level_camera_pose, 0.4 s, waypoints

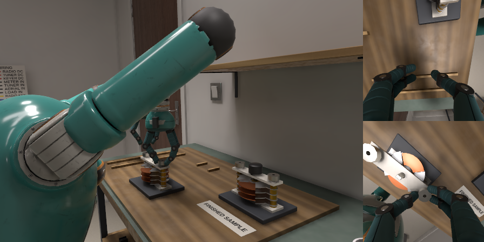R -67 227 762, 0 100 -1, 96 0 -26, 18, tips 0 -18 144, 12 16 146, -12 18 147. L -148 221 1009, 0 100 1, -93 0 -37, 29, tips 0 24 146, 12 -23 147, -12 -22 147. Base. Camera 346, -1 15 99, 100 4 0
R483557441500600499596500474018t500500500i500500500m500500500 L463555502500600501407500463029t500500500i500500500m500500500 B500500500

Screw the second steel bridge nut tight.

R483557441500600499577500436003t500507497i500495498m500494498 Li500500501m500501500
